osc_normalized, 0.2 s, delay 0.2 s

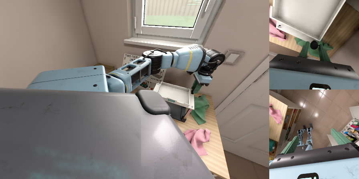R 350 -289 458, 1 1 -100, 0 -100 -1, 110. L 614 373 193, 0 -1 -100, 50 86 -1, 33. Base. Head 72 42. Camera 106 79 584, 23 71 -67, 95 -31 0

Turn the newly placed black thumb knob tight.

[0.000, 0.000, 0.000, 0.000, 0.000, 0.000, -1.00, 0.000, 0.000, 0.000, 0.001, 0.005, 0.662, 0.39, 0.000, 0.000, 0.000, 0.000, 0.000]
